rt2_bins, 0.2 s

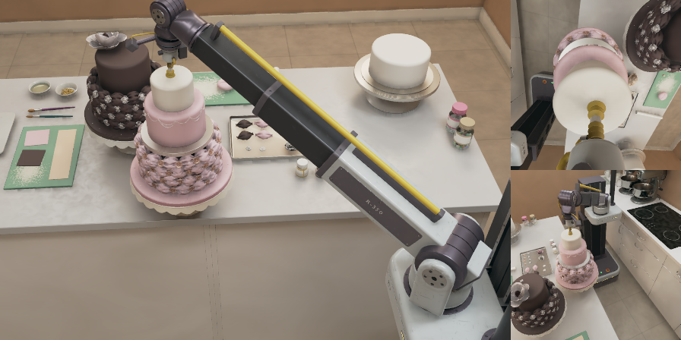R 672 -474 451, 7 -7 -100, 42 -90 9, 40. Camera 537 854 1374, -4 -72 -69, -100 6 0

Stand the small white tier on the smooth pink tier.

0 129 128 132 128 128 128 0
